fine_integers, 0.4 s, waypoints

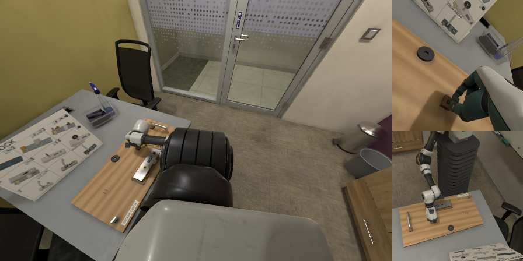R 436 -504 68, 0 0 -100, 97 -26 0, 0, tips 15 37 124, 17 55 125, 6 44 70, -10 40 62, -21 40 56. Base. Head -83 51. Camera 0 -82 796, 7 -63 -78, -99 -12 0
43624,-50372,6808,24890,19135,7,0,1519,3719,12374,1650,5525,12529,621,4355,6970,-984,4032,6174,-2095,4004,5559,0,0,0,-14516,8861

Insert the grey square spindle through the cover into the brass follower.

43552,-50375,7051,24891,19137,8,6,1623,4809,11977,1842,4400,12033,624,4364,6495,-978,4120,5741,-2124,4082,5256,-1,3,-1,-14512,8860
